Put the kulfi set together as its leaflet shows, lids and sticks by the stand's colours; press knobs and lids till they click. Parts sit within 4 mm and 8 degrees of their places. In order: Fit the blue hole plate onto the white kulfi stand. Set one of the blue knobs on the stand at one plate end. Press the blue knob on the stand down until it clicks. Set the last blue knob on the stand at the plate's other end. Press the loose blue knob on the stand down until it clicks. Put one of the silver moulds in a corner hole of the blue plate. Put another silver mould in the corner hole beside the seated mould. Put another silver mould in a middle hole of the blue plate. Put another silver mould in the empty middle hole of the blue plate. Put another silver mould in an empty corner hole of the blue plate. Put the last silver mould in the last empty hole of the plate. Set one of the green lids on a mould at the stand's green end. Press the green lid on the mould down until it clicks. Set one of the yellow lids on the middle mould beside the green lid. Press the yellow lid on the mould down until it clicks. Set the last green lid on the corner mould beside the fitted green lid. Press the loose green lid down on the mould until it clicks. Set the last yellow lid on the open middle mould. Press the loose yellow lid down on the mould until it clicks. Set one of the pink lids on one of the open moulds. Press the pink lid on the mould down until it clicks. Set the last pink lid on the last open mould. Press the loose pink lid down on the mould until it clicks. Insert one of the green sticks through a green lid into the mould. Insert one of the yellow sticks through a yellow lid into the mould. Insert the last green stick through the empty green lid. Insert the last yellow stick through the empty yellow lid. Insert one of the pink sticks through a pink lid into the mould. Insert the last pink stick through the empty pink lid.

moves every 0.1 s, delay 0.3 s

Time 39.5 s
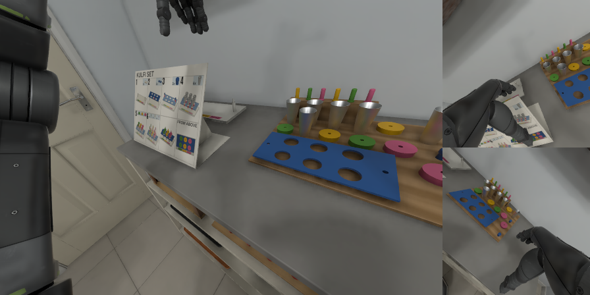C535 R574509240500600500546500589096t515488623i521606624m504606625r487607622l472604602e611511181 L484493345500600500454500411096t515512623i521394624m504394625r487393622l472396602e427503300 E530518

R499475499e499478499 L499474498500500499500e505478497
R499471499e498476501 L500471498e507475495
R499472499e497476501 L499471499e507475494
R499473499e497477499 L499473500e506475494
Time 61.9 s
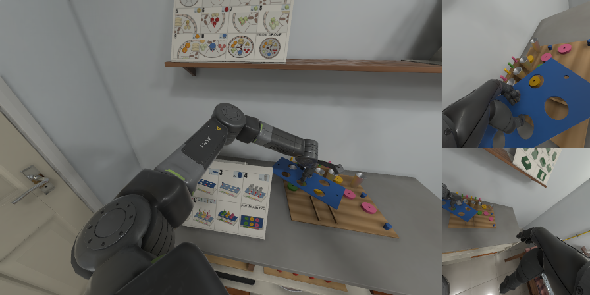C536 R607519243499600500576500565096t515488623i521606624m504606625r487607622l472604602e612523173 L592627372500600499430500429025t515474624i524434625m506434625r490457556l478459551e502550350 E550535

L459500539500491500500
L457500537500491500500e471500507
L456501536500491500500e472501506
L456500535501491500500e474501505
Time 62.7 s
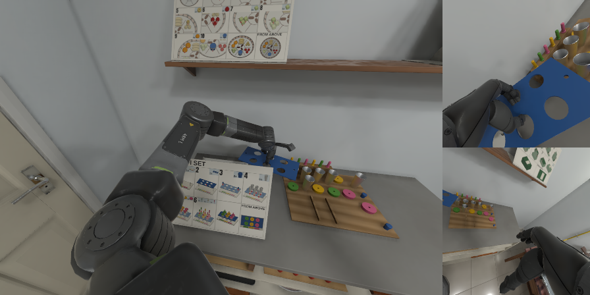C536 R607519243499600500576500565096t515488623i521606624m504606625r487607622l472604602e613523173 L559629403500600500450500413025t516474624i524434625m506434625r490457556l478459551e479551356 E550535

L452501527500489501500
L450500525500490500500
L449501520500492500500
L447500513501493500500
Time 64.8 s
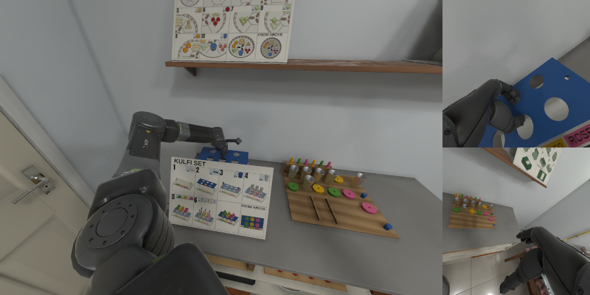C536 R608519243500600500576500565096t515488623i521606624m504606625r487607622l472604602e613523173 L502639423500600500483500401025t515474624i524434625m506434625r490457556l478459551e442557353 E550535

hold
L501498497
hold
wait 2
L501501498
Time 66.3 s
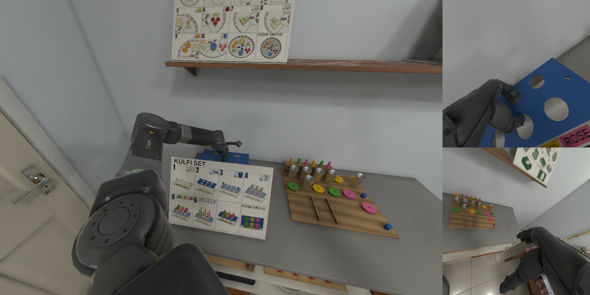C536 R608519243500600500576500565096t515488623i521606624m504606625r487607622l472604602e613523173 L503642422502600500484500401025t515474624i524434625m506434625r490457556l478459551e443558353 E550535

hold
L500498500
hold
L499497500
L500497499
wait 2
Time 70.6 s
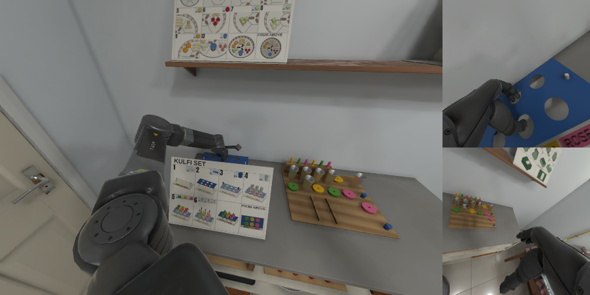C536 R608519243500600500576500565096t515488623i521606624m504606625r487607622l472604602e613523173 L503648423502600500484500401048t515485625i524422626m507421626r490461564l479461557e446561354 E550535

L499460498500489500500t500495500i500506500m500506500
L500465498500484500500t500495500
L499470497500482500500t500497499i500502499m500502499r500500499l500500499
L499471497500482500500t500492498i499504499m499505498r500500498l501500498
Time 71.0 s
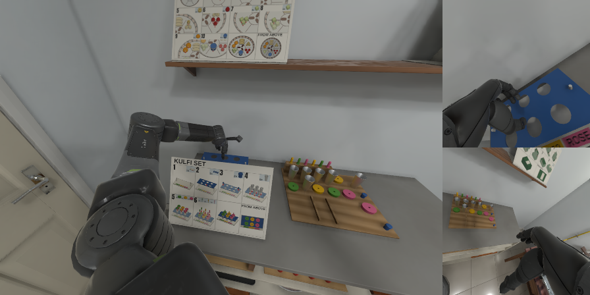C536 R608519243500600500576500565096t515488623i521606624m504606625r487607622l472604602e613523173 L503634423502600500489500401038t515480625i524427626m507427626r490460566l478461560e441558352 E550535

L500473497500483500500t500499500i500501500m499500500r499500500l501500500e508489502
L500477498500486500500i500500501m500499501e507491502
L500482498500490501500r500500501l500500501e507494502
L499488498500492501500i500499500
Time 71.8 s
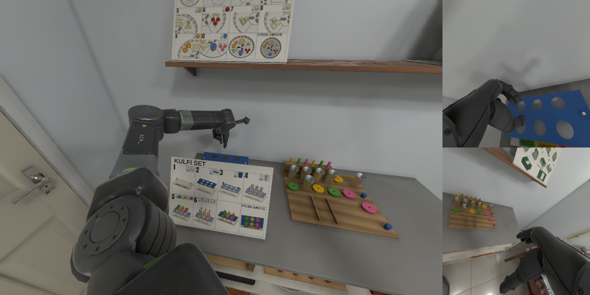C536 R608519243500600500576500565096t515488623i521606624m504606625r487607622l472604602e613523173 L502616422502600501527501404029t515475624i524431625m506431626r490460566l479461560e443552353 E550535

hold
B502498498
B507494492
B515487484
B523479475
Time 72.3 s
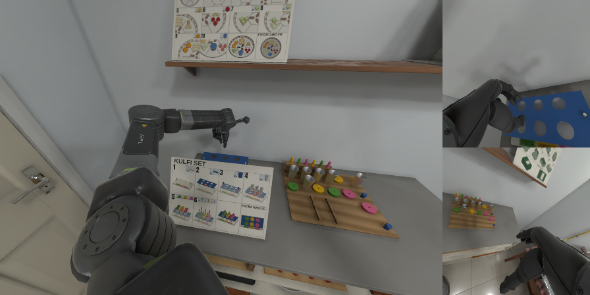C536 R608519243500600500576500565096t515488623i521606624m504606625r487607622l472604602e613523173 L502615422502600501527501404030t515475624i524431625m506431626r490460566l479461560e444552353 E550535

B530473467
B536467460
B541462454
B545457450
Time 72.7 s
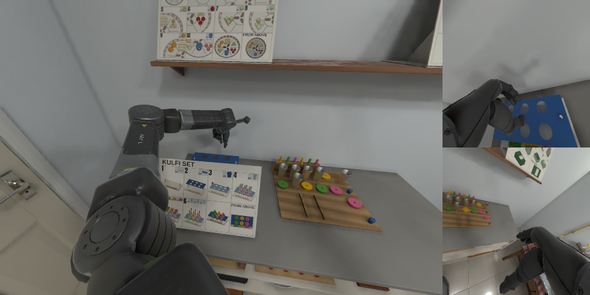C536 R608519243500600500576500565096t515488623i521606624m504606625r487607622l472604602e614523174 L503615421502600501527500404030t515475624i524431625m506431626r490460566l479461560e442552352 E550535

B547455447
B549453444
B549453443
B549453444
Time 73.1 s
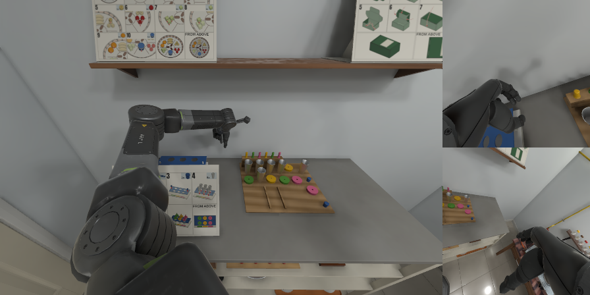C536 R608519243500600500576500565096t515488623i521606624m504606625r487607622l472604602e611523174 L502615421502600501527501404030t515475624i524431625m506431626r490460566l479461560e438552351 E550535

B548454446
B544459451
B540463455
B534468462
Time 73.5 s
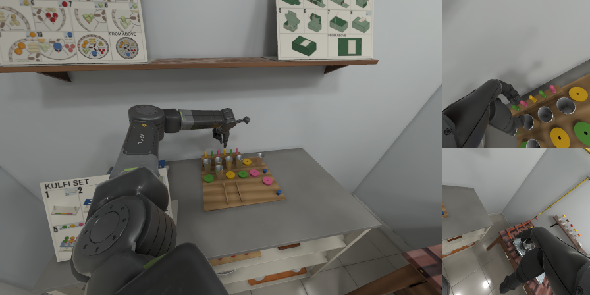C536 R608520243499600500576500565096t515488623i521606624m504606625r487607622l472604602e612523172 L502616421501600501527501404030t515475624i524431625m506431626r490460566l479461560e442552352 E550535

B528474469
B521481477
B514488485
hold
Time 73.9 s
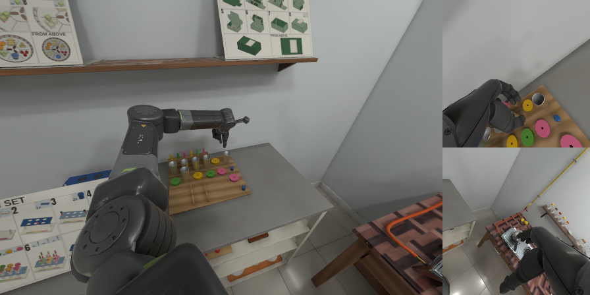C536 R607520243499600500576500565096t515488623i521606624m504606625r487607622l472604602e610523174 L501615421501600501527501404030t515475624i524431625m506431626r490460566l479461560e438552352 E550535

hold
hold
hold
hold
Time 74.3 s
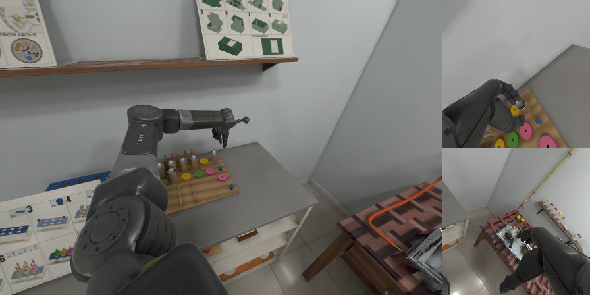C536 R607520243499600500576500565096t515488623i521606624m504606625r487607622l472604602e611523173 L501615421501600501527501404030t515475624i524431625m506431626r490460566l479461560e441552353 E550535

hold
L503498498500500500500
hold
L498499499
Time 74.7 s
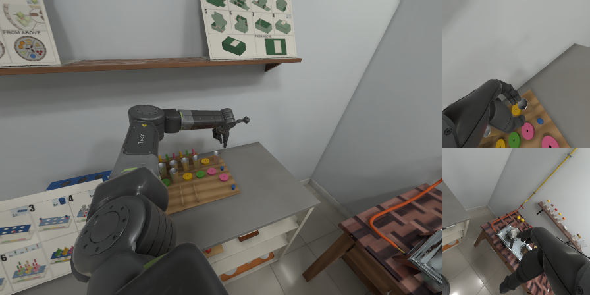C536 R608519243500600500576500565096t515488623i521606624m504606625r487607622l472604602e614523173 L502616422502600501527500404030t515475624i524431625m506431626r490460566l479461560e444552353 E550535

hold
L499499499
L501500498500498500500
L501502498500493500500
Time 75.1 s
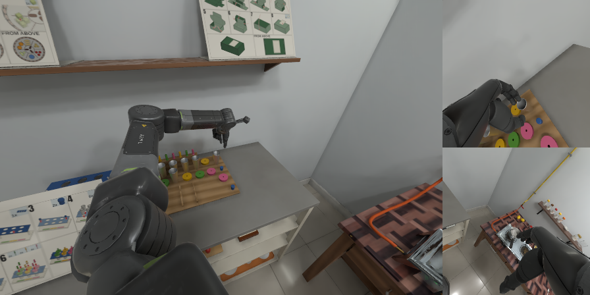C536 R608519243499600500576500565096t515488623i521606624m504606625r487607622l472604602e613523173 L502616422502600501527500404030t515475624i524431625m506431626r490460566l479461560e443552353 E550535

L499506497500488500500
L499509497500484500500
L498510497500481501500
L498511497500480501500
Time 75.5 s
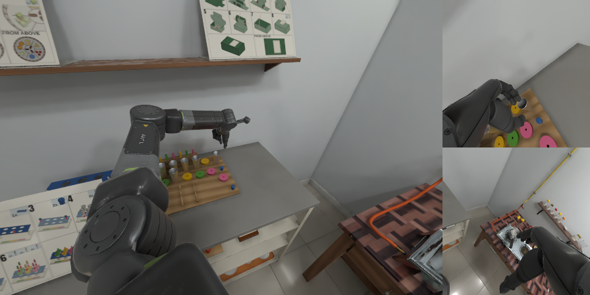C536 R608519243500600500576500565096t515488623i521606624m504606625r487607622l472604602e613523173 L502617421502600501536500407030t515475624i524431625m506431626r490460566l479461560e445552354 E550535

L498511497499480500500
L498511497499480500500
L499511497500480500500
L498511497500481501500e522503503
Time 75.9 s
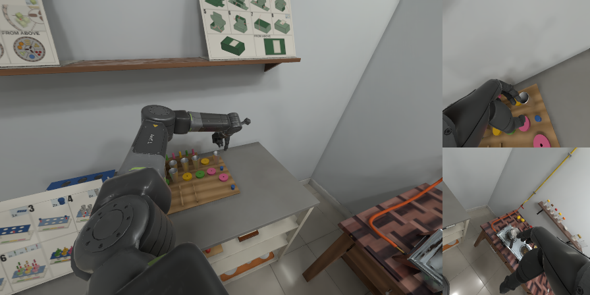C536 R608519243500600500576500565096t515488623i521606624m504606625r487607622l472604602e613523173 L501621421501600501557500418030t515475624i524431625m506431626r490460566l479461560e450553355 E550535

L498511497500481501500e521503502
L498509497500480500500e521505502
L498509497499480500500e521507501
L498509498499480500500
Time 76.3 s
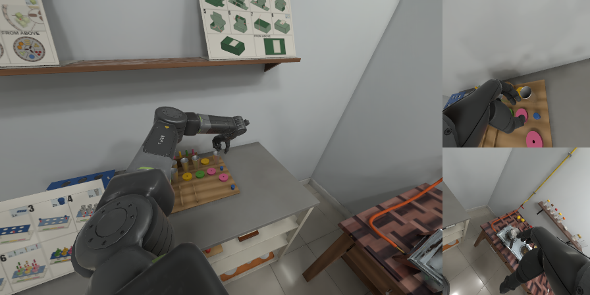C536 R608519243500600500576500565096t515488623i521606624m504606625r487607622l472604602e613523173 L500627420501600501577500436030t515475624i524431625m506431626r490460566l479461560e458555357 E550535

L499508498500481501500
L499508497500483501500
L498511497500488500500
L498516497
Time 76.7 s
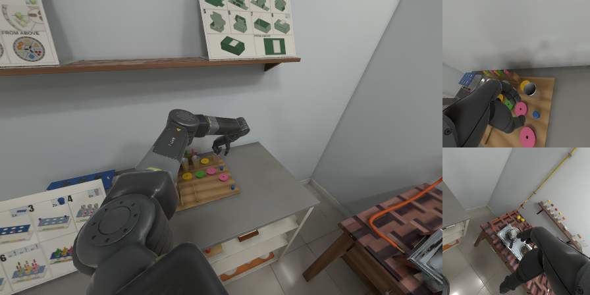C536 R608519243499600500576500565096t515488623i521606624m504606625r487607622l472604602e613523173 L499631419500600500592500461030t515475624i524431625m506431626r490460566l479461560e467557357 E550535

L498516498
L499513498
L499507499
L500505499
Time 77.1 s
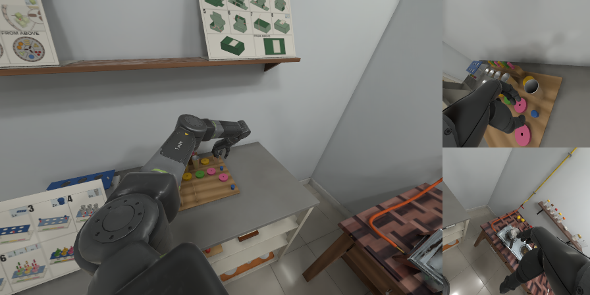C536 R607519243499600500576500565096t515488623i521606624m504606625r487607622l472604602e613523173 L499637419500600500597500474030t515475624i524431625m506431626r490460566l479461560e473562357 E550535

L500502499
L500501499
hold
hold
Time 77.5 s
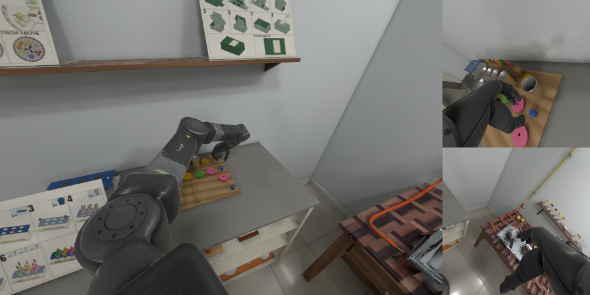C536 R607519243500600500576500565096t515488623i521606624m504606625r487607622l472604602e613523173 L499640419500600500597500474030t515475624i524431625m506431626r490460566l479461560e474564357 E550535

hold
L502506501
L504514503
L503521502500499501500
L501523501
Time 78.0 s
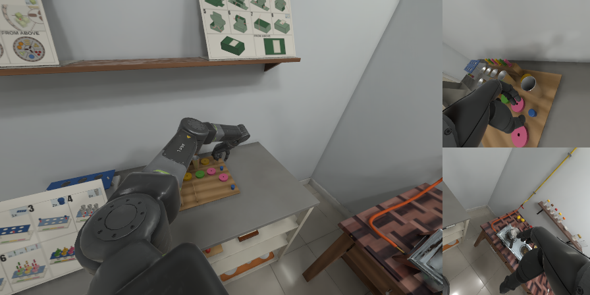C536 R607519243500600500576500565096t515488623i521606624m504606625r487607622l472604602e613523173 L499641419500600500597500474030t515475624i524431625m506431626r490460566l479461560e474564357 E550535

L500524499
L499523499t500497500i500503500m500504500
L499520499t500495500i500505500m500506500
L499515499t500495500i500505500m500506500
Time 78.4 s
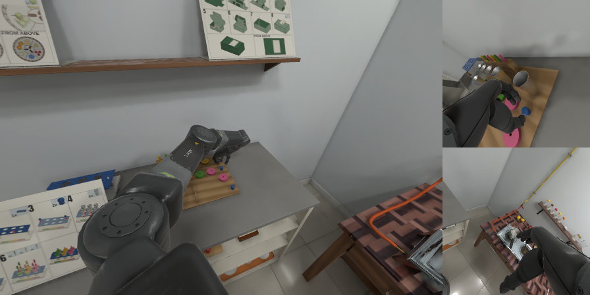C536 R608519243499600500576500565096t515488623i521606624m504606625r487607622l472604602e613523173 L500650420499600500597500475030t515475624i524431625m506431626r490460566l479461560e480570355 E550535

L500508498t500495500i500505500m500506500
Lt500496500i500505500
L500499499t500496499i500502500m500503499
Lt501487496i499505498m499507497r500500497l500500498
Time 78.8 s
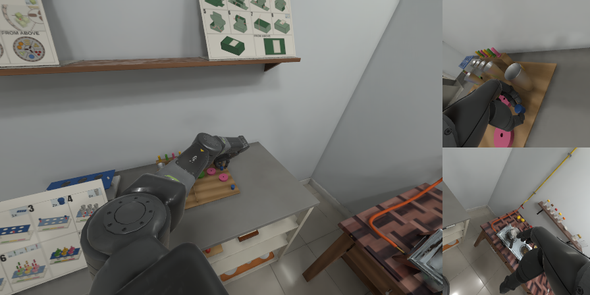C536 R607519243500600500576500565096t515488623i521606624m504606625r487607622l472604602e613523173 L500658420499600500597500475019t515471624i524436625m506437626r490460566l479461560e484577353 E550535

Lt502480493i498508497m499510495l501500497
Lt501486495i499506498m500508496r500500497
Lt500487496m500508497r500500497l501499497
Lt500488496r500500497
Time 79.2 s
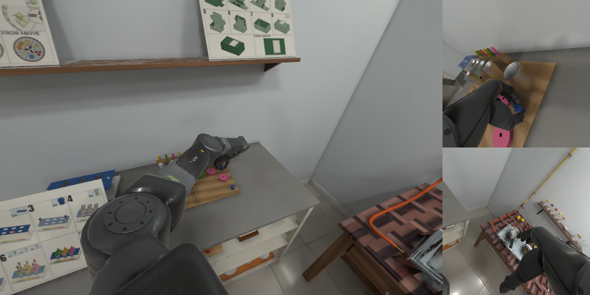C536 R607519243500600500576500565096t515488623i521606624m504606625r487607622l472604602e613523173 L500658420500600500597500475014t516468624i523439625m506439626r490460565l479461559e485577353 E550535

L499496499r500500497l500500498
L500485499r500500497l500500498
L500471500t500488497l500500498e488477506
L499455500r500499497l500499498e482466508
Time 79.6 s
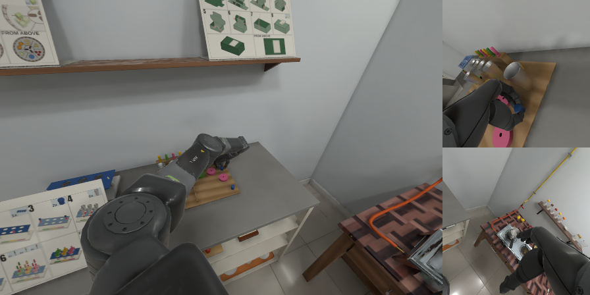C536 R607519243499600500576500565096t515488623i521606624m504606625r487607622l472604602e613523173 L500658420499600500597500475014t516468624i523439625m506439625r490460561l479460555e485577353 E550535

L499446499l500499498
L499445498
L500450498t500487496r499499499l500499499
L500461499
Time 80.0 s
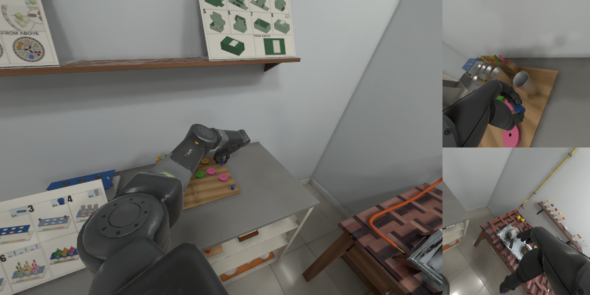C536 R607519243499600500576500565096t515488623i521606624m504606625r487607622l472604602e613523173 L500646420500600500597501475014t515468624i523439625m506439625r491459558l479460552e480570355 E550535

L500473499
L500486499r500498499
Lt500491497i500503499m500506497
hold
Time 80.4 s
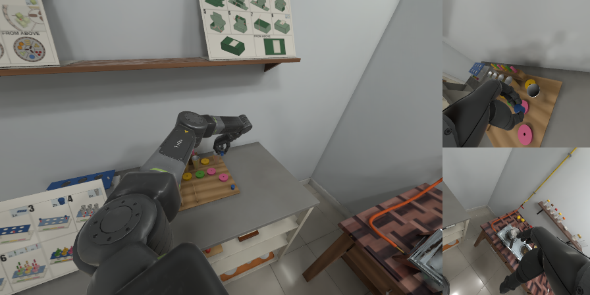C536 R608519243499600500576500565096t515488623i521606624m504606625r487607622l472604602e613523173 L500628420500600500597500475014t515468624i523439625m506439626r490458556l478459551e474559357 E550535

Lm500506498
Lt500490497
Lt500489497i499504499m500507497
B500500501
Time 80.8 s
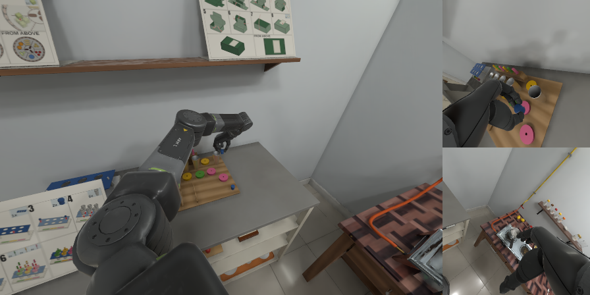C536 R607519243499600500576500565096t515488623i521606624m504606625r487607622l472604602e613523173 L500626420500600500597500475014t515468624i524439625m506439625r490457556l478458551e473558357 E550535

B497503508
B492508520
B487514535
B481520549
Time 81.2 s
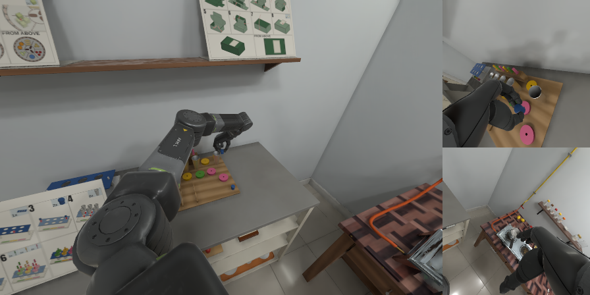C536 R607519243499600500576500565096t515488623i521606624m504606625r487607622l472604602e613523173 L500626420499600500597501475014t515468624i524439625m507439625r490457556l478458551e473558357 E550535

B477524559
B473527568
B471528572
B470529575
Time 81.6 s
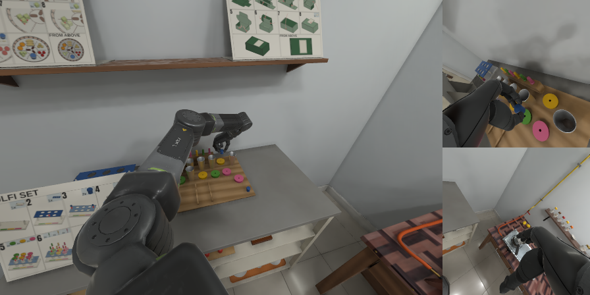C536 R607520243499600501576500565096t515488623i521606624m504606625r487607622l472604602e612523170 L499626420499600500597501475014t515468624i524440625m507439625r490457556l478458551e476557358 E550535

B471528573
B473526568
B477522558
B481519548
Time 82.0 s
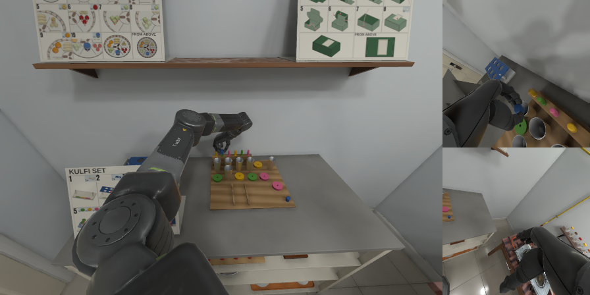C536 R607519243500600500576500565096t515488623i521606624m504606625r487607622l472604602e613523172 L500626420500600500597500475014t515468624i524440625m507439625r490457556l478458551e473557357 E550535

B486514536
B493508521
hold
hold
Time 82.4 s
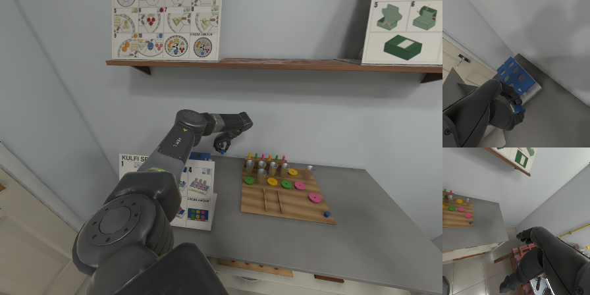C536 R608519243500600500576500565096t515488623i521606624m504606625r487607622l472604602e614523171 L501626420500600500597500475014t515468624i524440625m507439625r490457556l478458551e477557357 E550535

hold
hold
hold
hold
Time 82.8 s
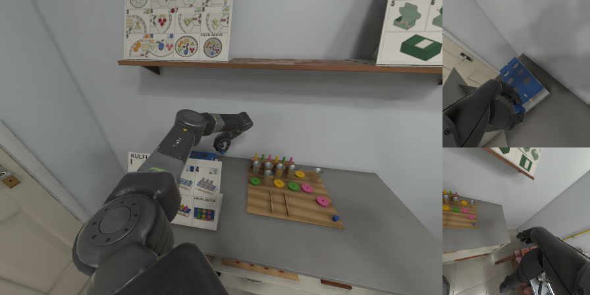C536 R608520243499600500576500565096t515488623i521606624m504606625r487607622l472604602e613523173 L500626420500600500597500475014t515468624i524440625m507439625r490457556l478458551e473557357 E550535

L498498499
hold
hold
hold
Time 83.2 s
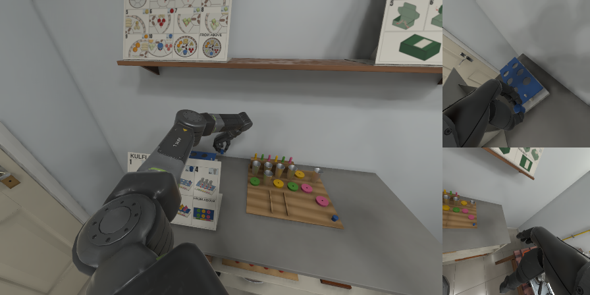C536 R607519243500600500576500565096t515488623i521606624m504606625r487607622l472604602e613523173 L500626420500600500597500475014t515468624i524440625m507439625r490457556l478458551e473558357 E550535

L486499501500502500500
L471499505500504500500
L455499508500505500500t501489497
L447499510500506499500i499503499
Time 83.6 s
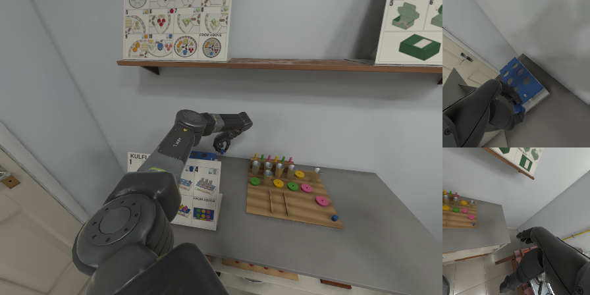C536 R608520243499600500576500565096t515488623i521606624m504606625r487607622l472604602e613523173 L500626420499600500597501474014t515468624i524440625m507439625r490457556l478458551e473558357 E550535

L442500511500507499500
L441500511500507500500
L442500510501507500500
L442500510501508500500e460499489
